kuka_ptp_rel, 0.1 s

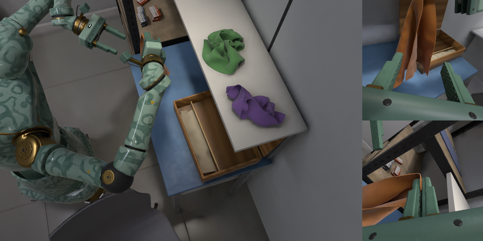R joints 133 49 -88 93 -44 48 -127, 615 -85 359, 26 94 -23, 35 13 93, 2. L joints 108 37 -61 133 -151 74 35, 529 -6 282, 65 -71 -26, -74 -68 0, 60. Torso joints 127. Base. Camera 434 -704 1144, 18 35 -92, 90 -44 0

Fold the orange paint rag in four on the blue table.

R: PTP_REL {A1 0.92, A2 -0.45, A3 -0.13, A4 0.16, A5 -4.09, A6 0.52, A7 4.85}
R: GRIP(1.4)
L: PTP_REL {A1 -0.29, A2 0.07, A3 -0.09, A4 -0.01, A5 -0.12, A6 -0.20, A7 0.01}
SET_torso({t1 1.1})
